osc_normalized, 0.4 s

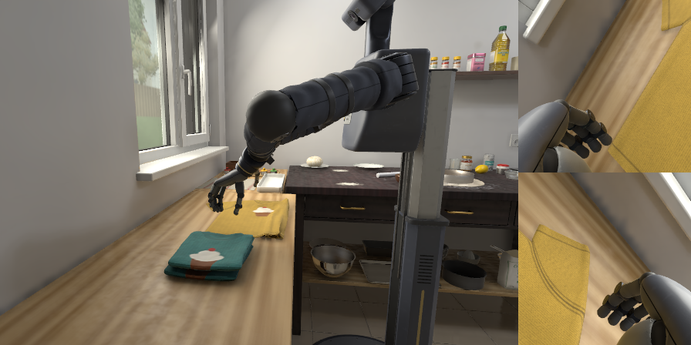R 492 -279 935, 1 -16 -99, 100 9 0, 44, tips 15 17 125, 21 76 125, 4 77 126, -12 77 121, -28 79 109. L 492 99 934, 7 15 -99, -93 37 -2, 45, tips 15 -17 124, 21 -76 126, 4 -77 125, -12 -77 122, -28 -79 109. Base. Camera 275 966 1206, 13 -98 -17, -99 -14 0

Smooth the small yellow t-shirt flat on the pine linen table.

[0.031, 0.014, -0.157, -0.043, -0.026, -0.073, 0.09, 0.000, 0.000, 0.000, 0.000, 0.000, 0.000, 0.000, 0.000, 0.000, 0.000, 0.000, 0.000, 0.000, 0.000, 0.000, 0.035, 0.008, -0.155, 0.033, -0.022, 0.341, 0.06, 0.000, 0.000, 0.000, 0.000, 0.000, 0.000, 0.000, 0.000, 0.000, 0.000, 0.000, 0.000, 0.000, 0.000, 0.000, 0.000, 0.000, 0.000]
